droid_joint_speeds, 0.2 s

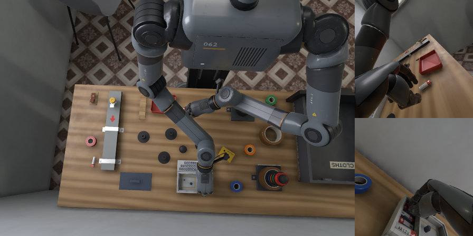R joints 9 11 -54 72 -43 -46 83, 519 -7 41, 26 0 -97, 97 2 26, 0, tips 17 43 123, 24 52 125, 6 48 122, -13 41 62. L joints 52 27 -131 107 -42 -43 103, 166 -77 64, 6 -17 -98, -29 94 -18, 24, tips 17 -26 123, 25 -67 125, 6 -67 124, -13 -40 67. Torso joints 823. Base. Camera 449 -137 1129, -22 -1 -97, -5 100 0

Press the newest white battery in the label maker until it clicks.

[-0.04, 0.04, 0.02, 0.19, 0.08, -0.09, -0.14, 1.00, 0.000, 0.000, 0.000, 0.000, 0.000, 0.000, 0.000, 0.000, 0.000, 0.000, 0.000, 0.000, 0.01, -0.14, 0.01, -0.04, 0.25, -0.05, -0.14, 0.75, 0.000, 0.000, 0.000, 0.000, 0.000, 0.000, 0.000, 0.000, 0.000, 0.000, 0.000, 0.000, 0.000, 0.000, 0.000, 0.00]
